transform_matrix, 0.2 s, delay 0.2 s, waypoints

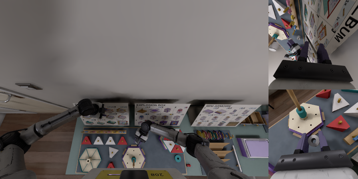R 110 -26 95, -70 41 -58, 51 86 0, 32. L 319 217 280, -3 -30 -95, 100 -9 0, 28. Base. Head 0 69. Camera 216 0 995, 36 0 -93, 0 -100 0
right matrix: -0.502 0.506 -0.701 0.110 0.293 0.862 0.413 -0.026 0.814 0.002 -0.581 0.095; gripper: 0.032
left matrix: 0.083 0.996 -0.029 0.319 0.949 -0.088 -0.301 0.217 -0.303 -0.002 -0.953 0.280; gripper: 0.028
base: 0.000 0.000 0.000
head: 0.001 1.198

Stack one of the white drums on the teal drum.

right matrix: -0.499 0.504 -0.705 0.070 0.291 0.863 0.412 -0.017 0.817 0.000 -0.577 0.192; gripper: 0.000
left matrix: 0.083 0.996 -0.029 0.319 0.950 -0.088 -0.301 0.216 -0.302 -0.003 -0.953 0.279
base: 0.000 0.000 0.001
head: -0.008 1.199
